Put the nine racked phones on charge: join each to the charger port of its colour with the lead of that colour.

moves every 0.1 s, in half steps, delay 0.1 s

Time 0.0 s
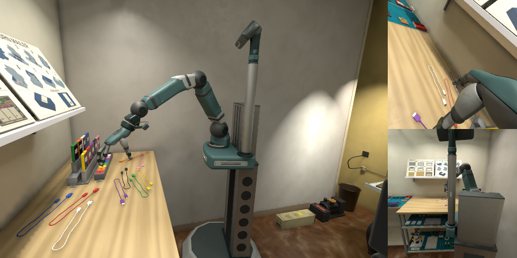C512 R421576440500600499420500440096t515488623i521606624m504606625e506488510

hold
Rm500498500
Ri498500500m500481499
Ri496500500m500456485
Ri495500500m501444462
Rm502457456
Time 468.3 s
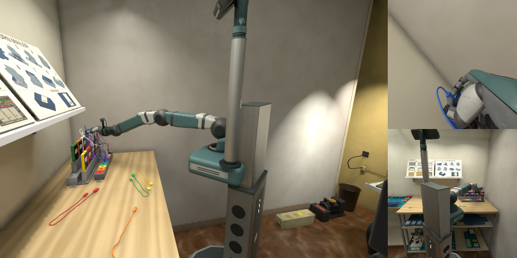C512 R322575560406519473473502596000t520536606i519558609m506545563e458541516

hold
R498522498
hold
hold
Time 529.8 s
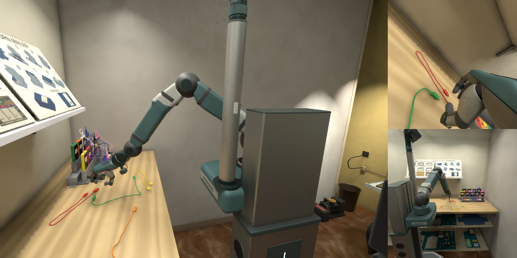C512 R397609448480596519402482489016t517525606i517568608m507544574e494497439

R476504496534464488500
R479510497529468489500
R483518496524474491500
R492534496515484496500
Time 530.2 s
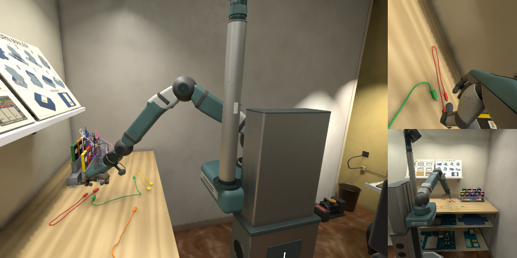C512 R393611448481591536408496462016t517525606i517568608m507544574e492501438

R496540498506492498500
R499528498
R500510500
hold
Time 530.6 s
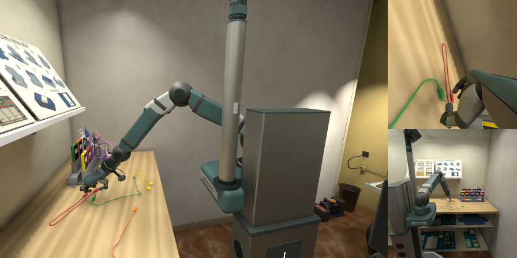C512 R392617448481590540410500457016t517525606i517568608m507544574e488506437

hold
hold
R494506492490510498500t501505500i501494500
R488512486481518495500t500505500i500499500
R487516485478522492500t500503499i500497499m500500499
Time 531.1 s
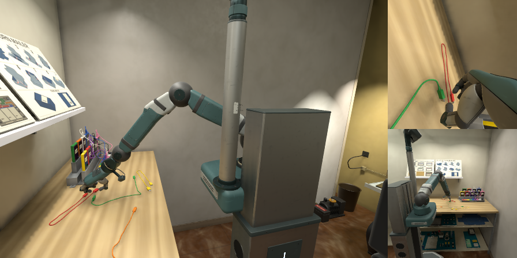C512 R391618447484592536408499461013t517527606i518566608m507544574e487508437

R488516486478522492500t500502500i500495500m499500501
R491516489485516494500i500495500
R495518494493508498500t500502501i500496501
R499512498t500503500i500496500
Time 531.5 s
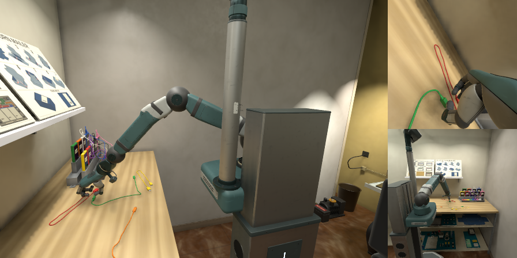C512 R389622444493596526404500474008t517530606i518562608m506544574e485511437

Rt500503500
R500504500t500503500
R500508500t500499500
Rt501501499i501497499m500500499
